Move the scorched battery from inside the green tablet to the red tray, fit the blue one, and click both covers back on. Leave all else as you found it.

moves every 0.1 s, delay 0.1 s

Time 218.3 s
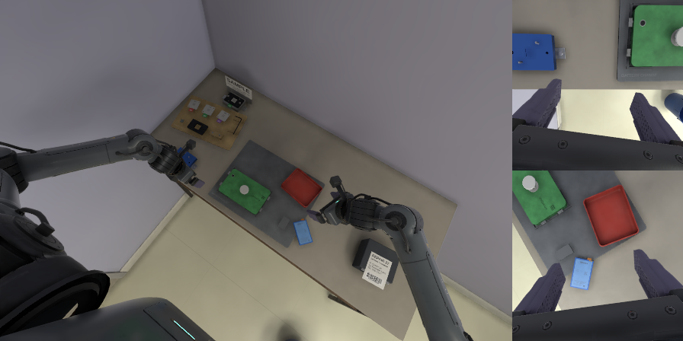C570 R554699294477592532581500559094e589627199 L439715324513598512572499431094e372609285

hold
B504503504
B514510514
B526520526
B536527535
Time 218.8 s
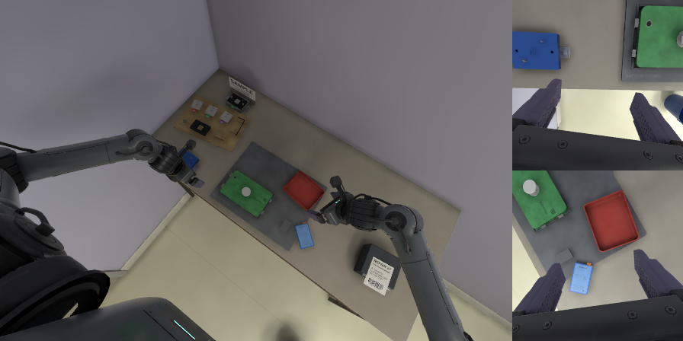C568 R552698304476592532580500560094e587626210 L436714333513598512573499432094e369607294

B541531540
B541531539
B535527534
B525519525
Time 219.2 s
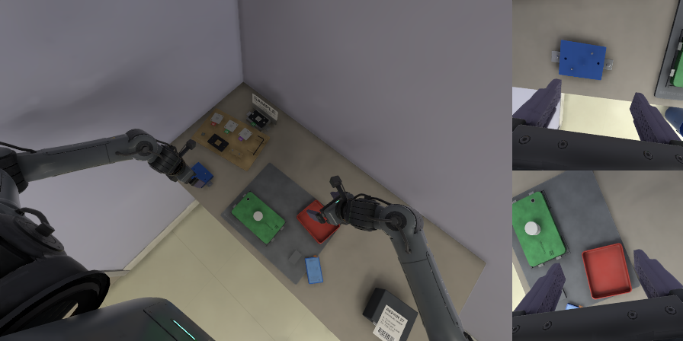C568 R555694304476592532580500560094e591622210 L440710333513598513573499432094e373604292

B512509513
hold
hold
hold
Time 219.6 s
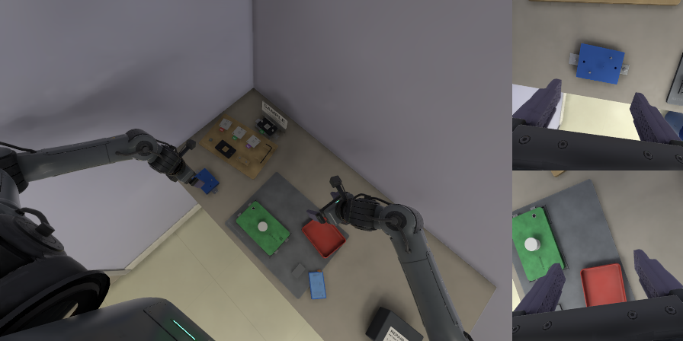C569 R556698296477592533582500558094e589626201 L441715328514598512571499429094e373608290

hold
hold
R497503496500505500460 L505501497501501500460
R492508492499512500460 L511501493502503500500
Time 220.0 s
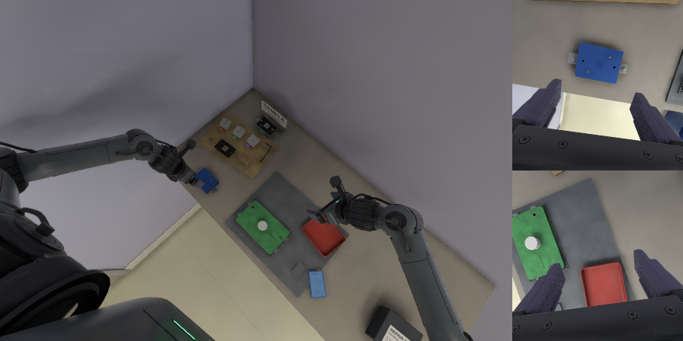C569 R555699296478592534583500555094e589627201 L442715328514598513571499429094e373609290

R486515485498521500460 L520502487504505500500
R480519481497528499460 L528503482506507500500
R477523476496532500460 L535505477507509500500
R476523476496533503471 L540505476507510501500
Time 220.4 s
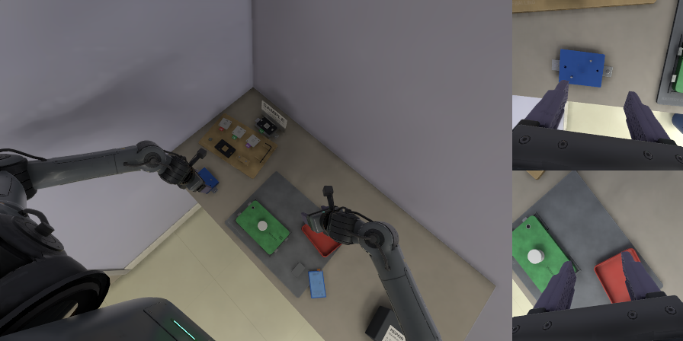C569 R547707288492593535598501518054e582635192 L454716321515597519563505422062e376615288

R476522475495532507500e474521477 L542504475507510500500
R475521476494530511500e472520478 L542504475507510499500
R473522476494528516500e473517479 L540504474505511499500
R474520478494526520500e474514478 L542504474503511497500
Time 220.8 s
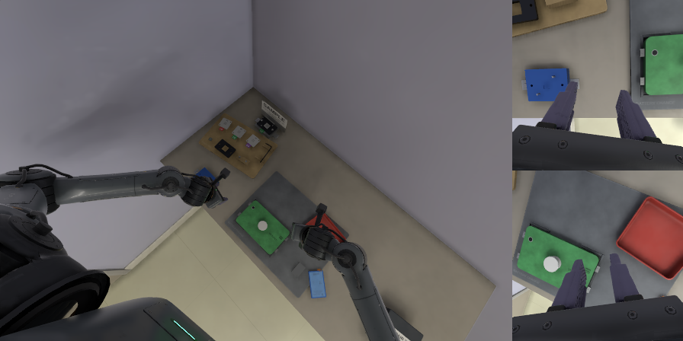C569 R535716277491595530594518471034e570643183 L472718309519595525549513414054e383625285

R475519479494525521500 L542505473500511496500
R476517481495523520500 L542505472497512495500
R482513486496518515500 L542504472496512494500
R488508491497512510500 L542504472496512494500e522516494
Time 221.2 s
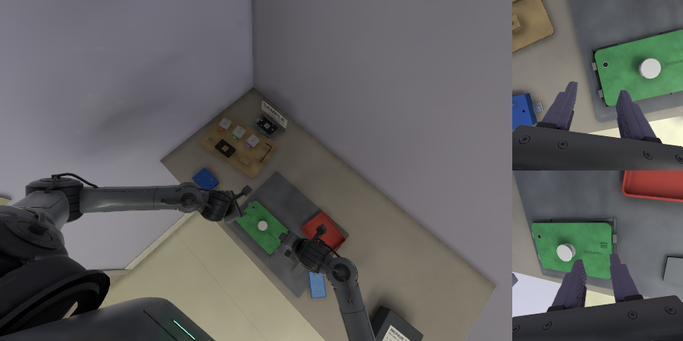C569 R526724269474592528570538440034e561647174 L491720297530594518534508406054e393632283

R494504496499505505500 L538504474496511494500e521515494
L533504478497510495500e520512497
L523502484498507497500
L514501490498504498500
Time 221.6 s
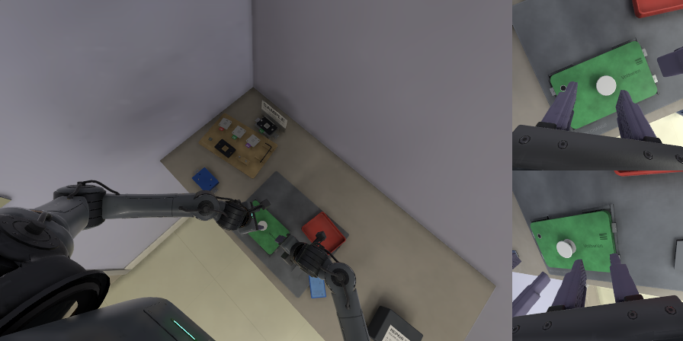C569 R524725268471591529565541436034e559648173 L506722287539592509520501402054e401638281

L505501496
hold
hold
R500504501 L501504499
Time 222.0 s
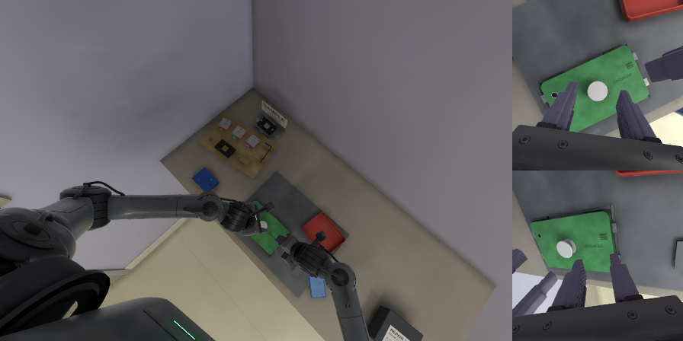C569 R524725268471591529566541436034e559648173 L507722286539592508519500402054e402638281

R499510501 L501510499
R498517502 L502517499500501499500
R498523503 L501523499
R498524503 L502525499500501500500
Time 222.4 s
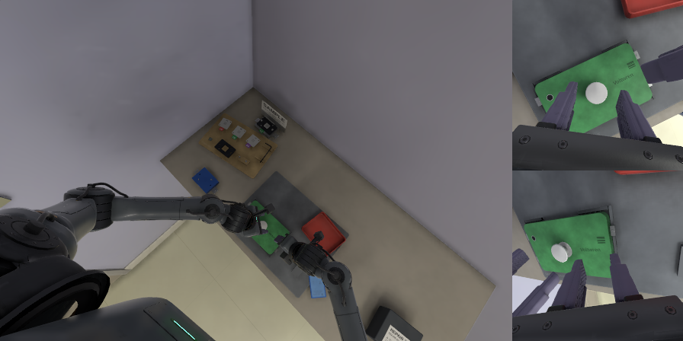C569 R523732269471591528566541436034e558648176 L508729285540591507518500402054e405640281

R498522502 L503524498
R499517502 L501519499500501500500
R499512502500500500500 L500514499
R498506502 L500510500
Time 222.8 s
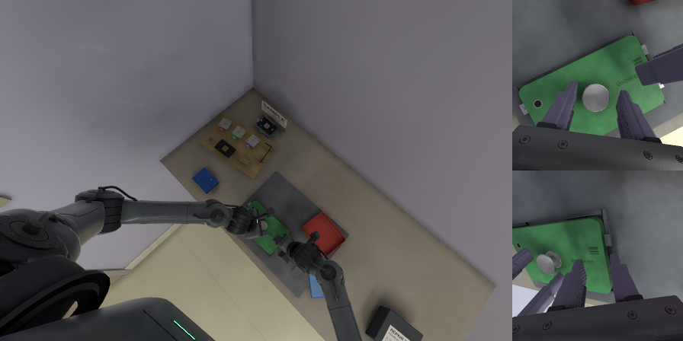C569 R523740270471591529566541436034e557648179 L508738285540591507516500401054e409642279

R497503502 L500507500500500500471
R498504502
R499505501
R500504500
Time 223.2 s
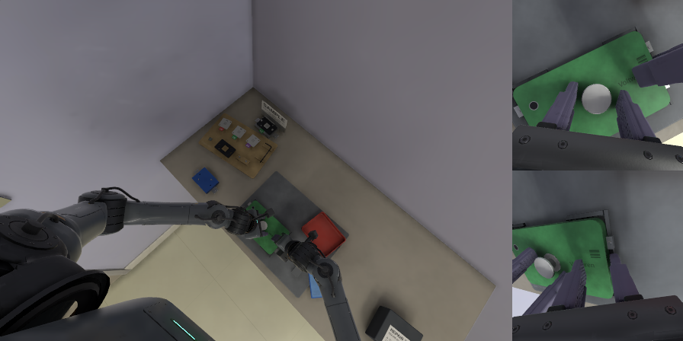C569 R522741271471591528566541436034e556648180 L508740285540591507517500401040e410642279

L500500500
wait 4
R499501501
R499499501
R499500501
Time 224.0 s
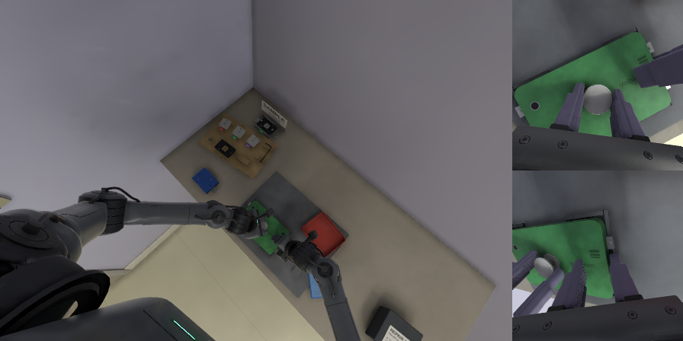C569 R522741271471592528566540436034e556649181 L508740285540591507517500401037e410642279

R499503501
R499504501
hold
hold
R500500500
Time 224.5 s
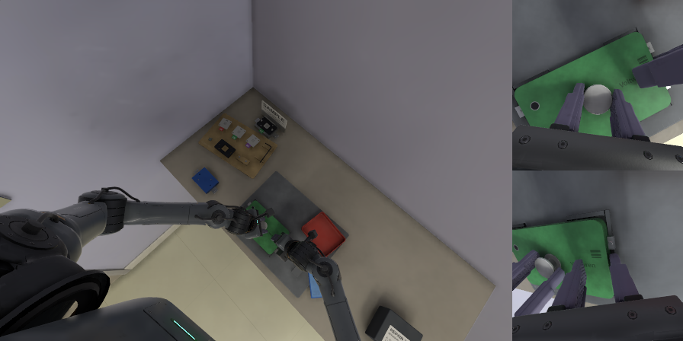C569 R522741271471592528566540436034e556649181 L508740285540591507517500401037e410642279

R501497499 L500500500
R500497500e497501497 L500500499
R498499501 L501499499
R497500501 L502497497
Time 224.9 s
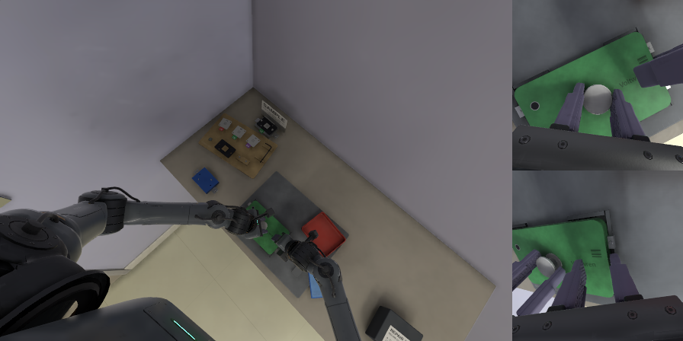C569 R522741271471591528566540436034e555649180 L508740285540591507517500401037e410642279

R497501502 L503495497
L503495496e499501496
hold
hold
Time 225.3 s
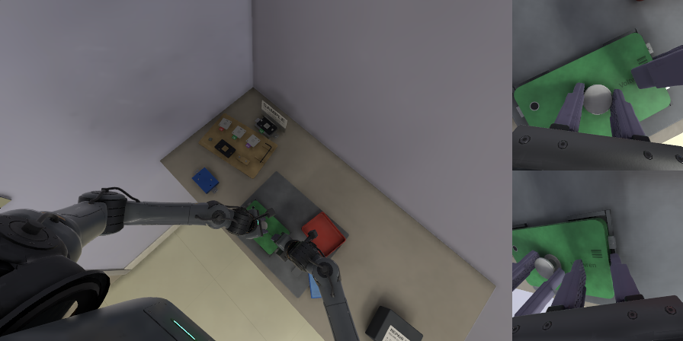C569 R522741271472592528566540436035e555649180 L508739285539592508517501401037e409642278

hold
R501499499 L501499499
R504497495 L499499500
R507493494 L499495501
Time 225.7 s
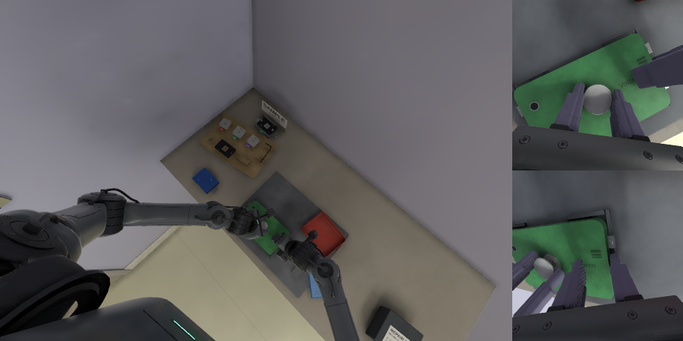C569 R522740270471591528566540436034e556649179 L508739285540591507517500401037e409642279

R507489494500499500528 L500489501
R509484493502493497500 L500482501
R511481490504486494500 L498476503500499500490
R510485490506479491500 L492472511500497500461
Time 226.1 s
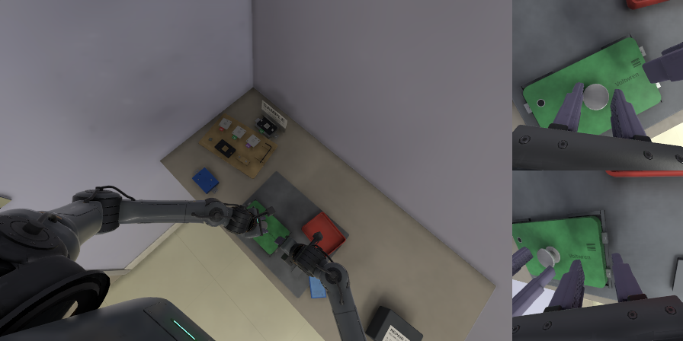C569 R526734266472592528574539445054e562647174 L508731285540591507517500401039e406640280

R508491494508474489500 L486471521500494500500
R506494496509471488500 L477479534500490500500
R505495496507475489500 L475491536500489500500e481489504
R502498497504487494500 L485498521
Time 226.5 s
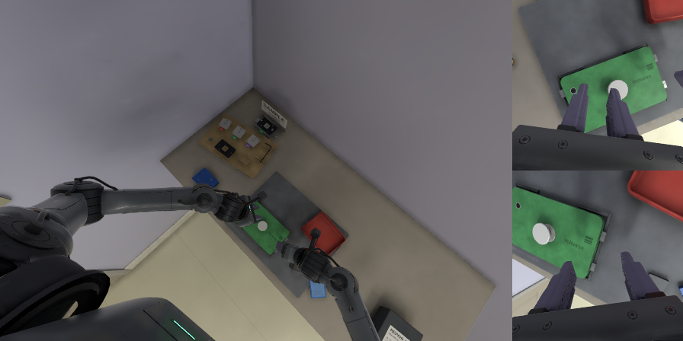C569 R529730264477593529595528484062e571643174 L499722298539591512530500405013e397635283

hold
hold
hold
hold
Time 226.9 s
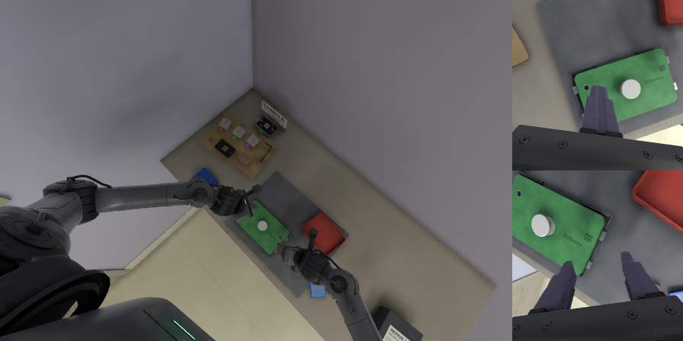C569 R529730264478593530595527487062e572643174 L498722299539591512531500405000e397634284

R499501501499502501472 L503501495500501500540
R498502502498505502500 L508503489500503500540
R496504503497509504500 L514505479500506500540
R495506503496513506500 L519508472500508500540
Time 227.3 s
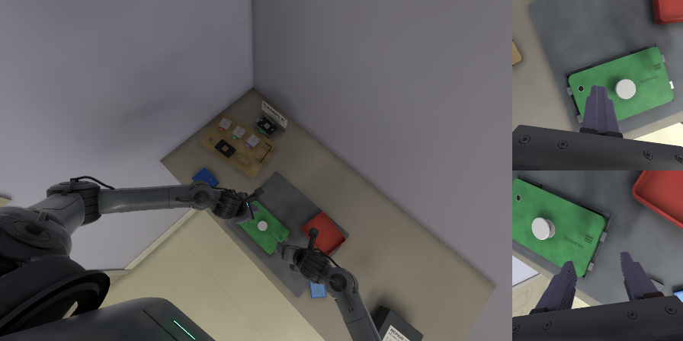C569 R528731265477593529593530479046e570644174 L502723294539591510526500403010e399636283

R495506504496515507500 L519516472500508500540
R494506505496515506500 L515523478500506500529
R494506505496515506500 L508521488500504500500
R493506505496515507500 L502514496
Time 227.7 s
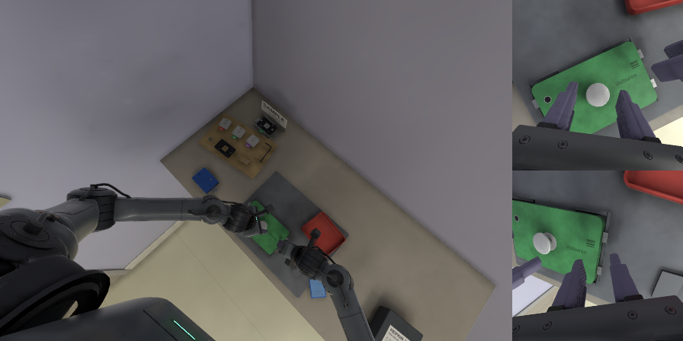C569 R526734266474592529582537456034e564646175 L508731285540591507517500401054e406640280

R495506506495515507500 L499507500
R495505506495514506500
R496504503497510504500
R498503501498506503500 L500500500
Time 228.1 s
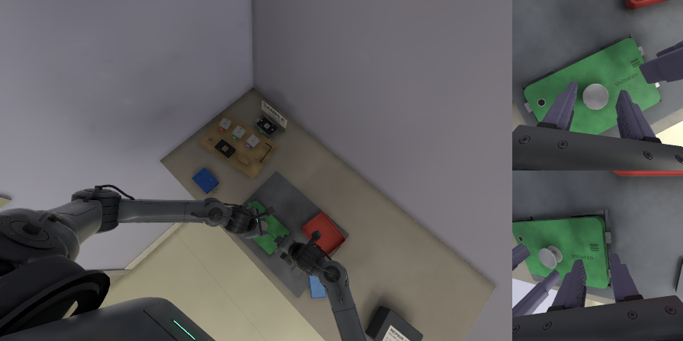C569 R524736269471592528568540438034e559648177 L508733285540591507516500401054e407641280

R499502501499503501500
R499500502500501500500
R500500500
hold
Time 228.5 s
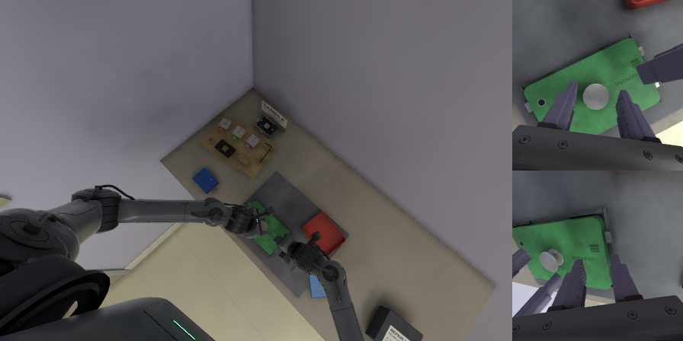C569 R523737269471591528565541436034e559648177 L508733285540591506516500401054e407641280

hold
hold
R499503501 L500504500
R498507502 L500508500
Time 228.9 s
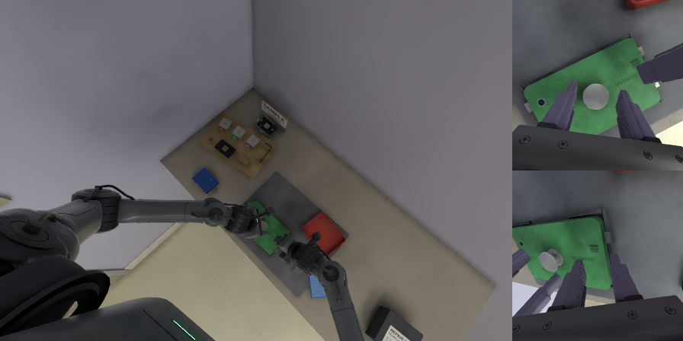C569 R523737269471591528566541436034e558648178 L508734285540591506516500401054e407641280

R497508503 L500510501
R496507503 L500510501501500500500
L500509500
R499501500 L500507499
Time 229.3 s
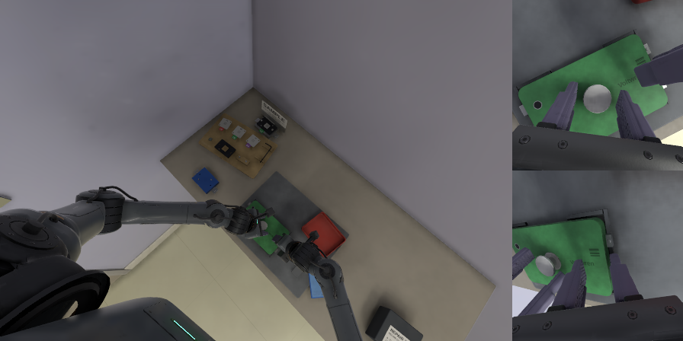C569 R522740270471591528566541436034e557648180 L508738285540591507516501401054e409642279

L500504500
hold
hold
L500500500500500500471
hold
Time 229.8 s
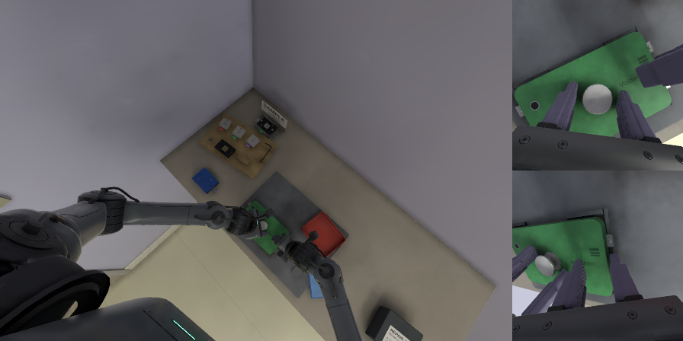C569 R522740270471591528566541436034e557648180 L508739285540591507516501401054e409642279

hold
hold
hold
hold
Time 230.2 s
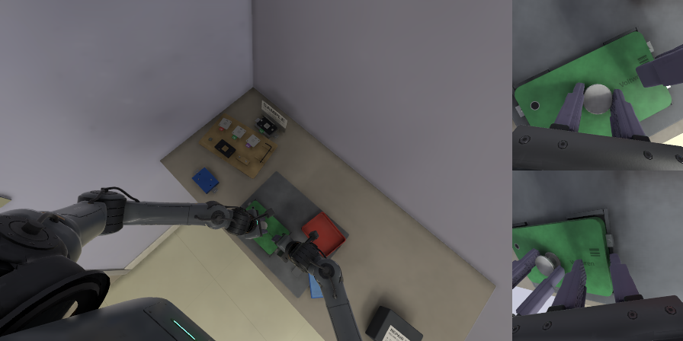C569 R522740270471591528566541436034e557648180 L508739285540591507517501401037e409642279

L500500500500500500490
L500501500
L500503500
L499506500
L499508500e502503495
L498509499
hold
L499507499
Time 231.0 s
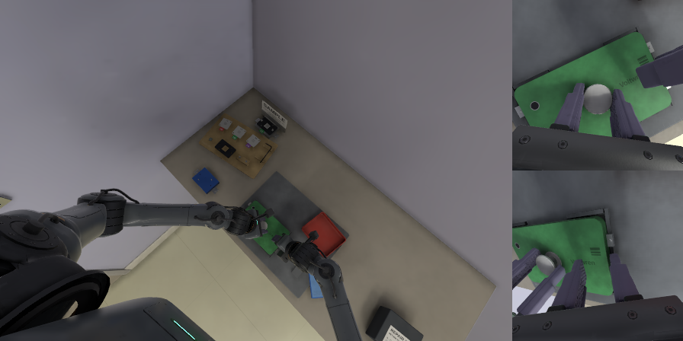C569 R522740270471591528566541436034e557648180 L508740285541591507517500401037e409642278

L499503500
L500501500
L500500500
hold
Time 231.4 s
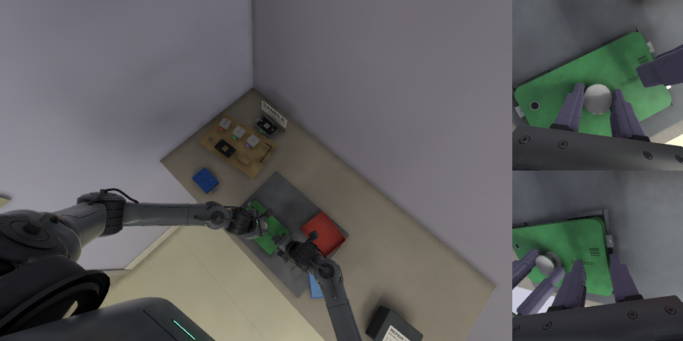C569 R522740270471591528566541436034e557648180 L508740285540591507517501401037e409642278

hold
R498501502 L501500499
R497501504 L502500498
R496501504 L503499496
R496502505 L505498495
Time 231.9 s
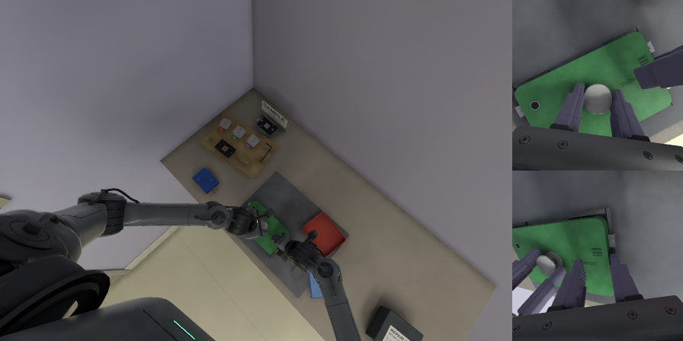C569 R521740271471592528566540436035e557648181 L508740285540591507517501401037e410642278

R494502506501500501500 L507497493
R493501506 L509495491
R493501506
L509494491499501498500
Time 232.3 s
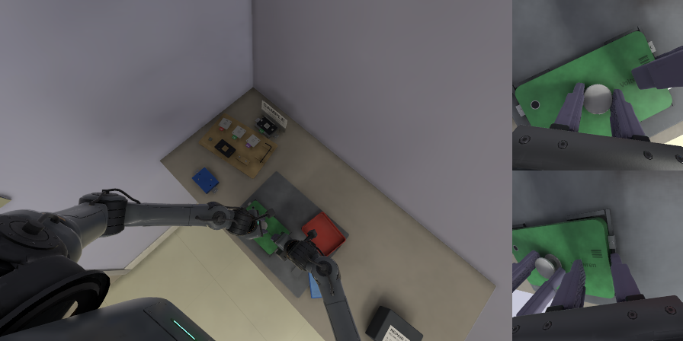C569 R521741271472592527566539435037e556648182 L509739285538592509518502402037e410642278

hold
hold
R499498501 L500500498
R504495496e502500489 L496499502
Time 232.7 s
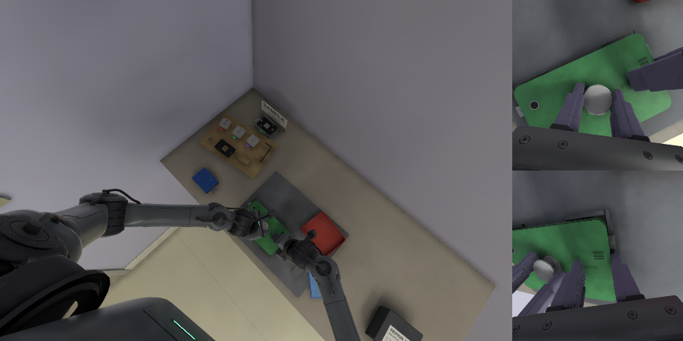C569 R521741271472592527566539435036e557648181 L509738284539592509518502402037e410642278

R507491493 L496495503
R507489492501499500528 L498490502
R509484492503493497500 L500482501
R511481490504485494500 L498476503
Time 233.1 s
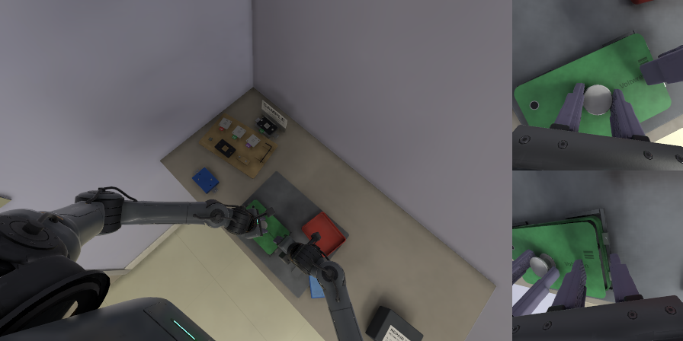C569 R524737268471591529567541438034e560648175 L508735285540591507517500401037e407641280

R510485491506479491500 L492472512500497500500
R508491494508474489500 L484472523500493500500e479489505
R506494495508472488500 L476480534500490500500e478487505
R506495496508471488500 L471490541500488500500e479486506
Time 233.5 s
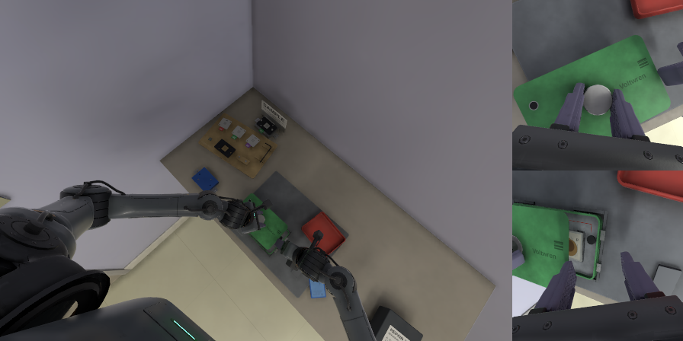C569 R528731264475592529589534469062e570644174 L503723292539591510524500403037e399636283

R506495496508471488500 L470494545500487500500
R506495496509472488500 L469495545500487500500
R506495495509472488500 L469495544500487500500
R506495495508472488500 L469496543500487500500
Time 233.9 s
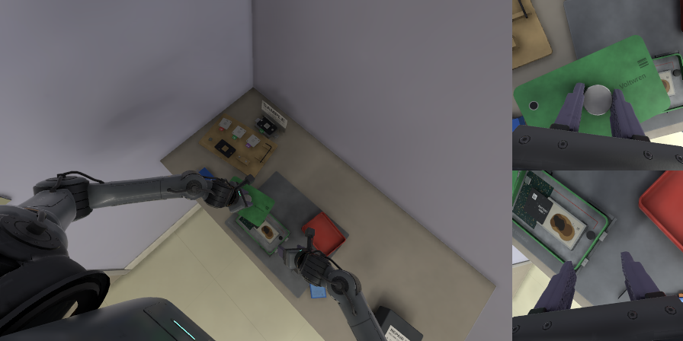C569 R531729262480593531598516515062e579639174 L490720312537591517543500410037e391629286

R506495496508473488500 L471496541501487500500
R505495496508474489500e513491498 L475496537501489500500
R504497496506480491500 L482497526500492500500
R502498498504488494500 L488498516500495500500
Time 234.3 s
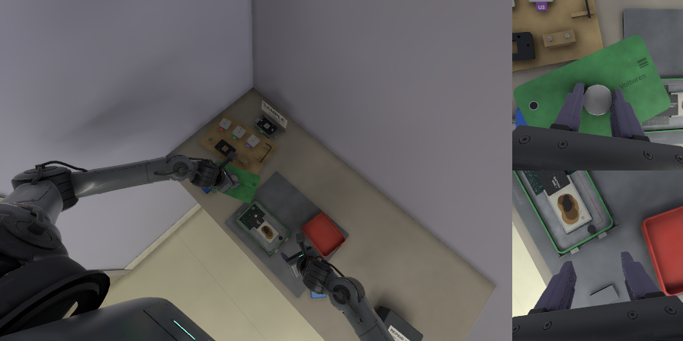C569 R533726260483592535585496553062e585635174 L478719329533591524558501419037e387625289

R502499499502494498500 L494499508
R500499500500498500500
R500500500
hold
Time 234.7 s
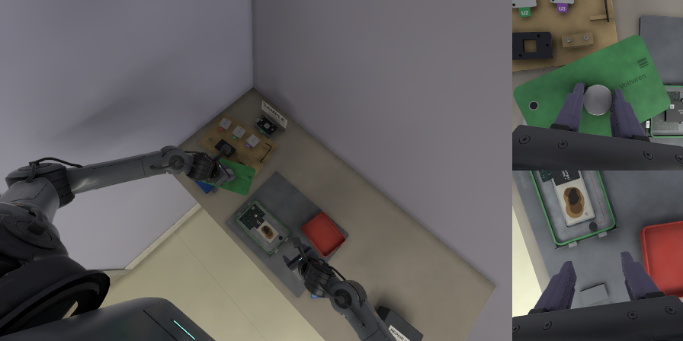C569 R534726260483592535580491560062e586634174 L475718332532591525561501420037e386624289

R499500501500500500497
R495500505
R489501510500499501500
R480503519500498502500
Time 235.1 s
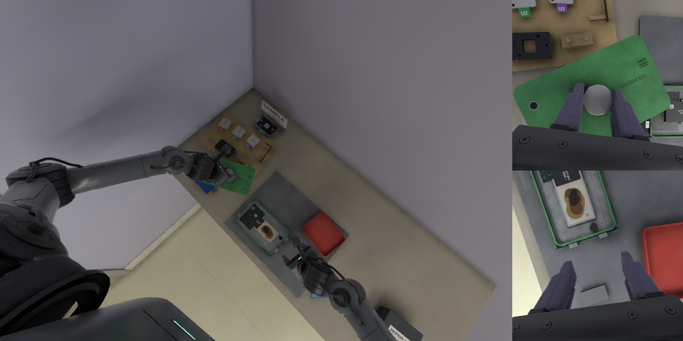C569 R532726262483592535579492560059e584635176 L475718332532591525561501420037e386624289

R472504527499497502500
R465504532499496502500
R462503535500495503500
R462504535499495503500
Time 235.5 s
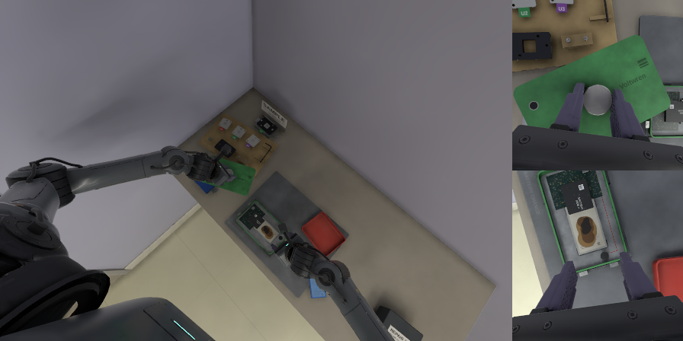C569 R519728274478592534576495564059e574640191 L475718332532591525561501420037e386624289

R463504535499495503500e467506538
R464503533499496503500
R468503529499496502500
R478502522500497501500
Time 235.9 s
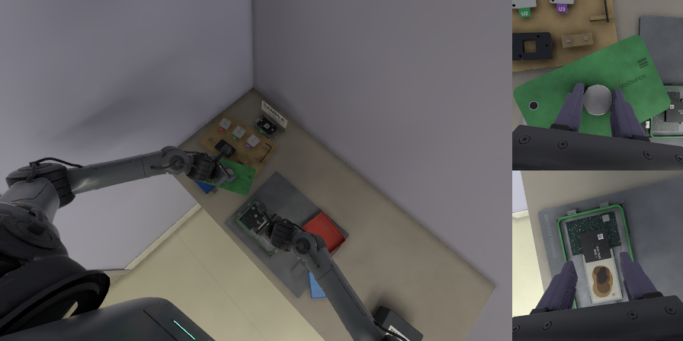C569 R503730289472591530572499570059e560641208 L475718332532591525561501420037e386624289

R487501512500498501500
R495501504
hold
hold
